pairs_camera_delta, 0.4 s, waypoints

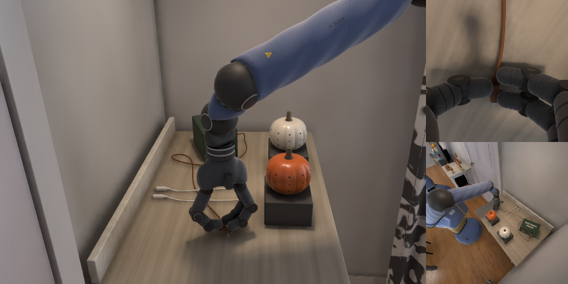R 26 194 926, 5 92 38, 95 -16 27, 4, tips 0 -16 158, 15 8 161, -15 11 161. Base. Camera 586, -4 -91 -42

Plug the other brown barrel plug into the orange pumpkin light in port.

position x=+12 y=-28 z=-10 rotation rx=+3.5 ry=+3.0 rz=+7.3 grip=-4 thumb thumb_x=+0 thumb_y=+7 thumb_z=-3 index index_x=+0 index_y=-6 index_z=-4 middle middle_x=+0 middle_y=-5 middle_z=-3 | base forward=+0 left=+0 turn_left=+0.0
